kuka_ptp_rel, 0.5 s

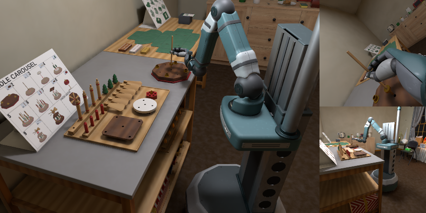R joints 63 35 131 -79 88, 356 -501 910, 90 -44 3, -44 -90 7, 3, tips 15 36 125, 22 54 125, 5 54 125. Torso joints 474. Base. Camera 423 937 1486, 1 -83 -56, -100 -1 -1

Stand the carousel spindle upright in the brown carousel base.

PTP_REL {A1 0.11, A2 0.13, A3 -0.07, A4 0.58, A5 -0.59}
GRIP(0.0)
